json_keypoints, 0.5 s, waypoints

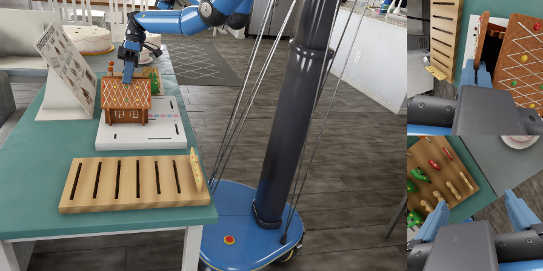R 414 -449 253, 28 -20 -94, -32 -94 10, 94. L 505 39 168, 12 67 -73, 7 -74 -67, 7. Base. Camera 378 1033 549, -13 -86 -50, -99 10 9
{"right": {"points": [380.7, -425.6, 366.1, 432.1, -395.5, 247.3, 395.6, -502.8, 259.0]}, "left": {"points": [490.9, -41.5, 255.5, 505.9, 28.9, 158.6, 504.0, 48.9, 176.5]}, "base": [0.0, 0.0, 0.000]}

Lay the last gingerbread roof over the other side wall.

{"left": {"points": [491.2, -41.5, 255.1, 506.3, 26.6, 156.1, 504.1, 51.1, 178.0]}, "base": [0.0, 0.1, 0.000]}
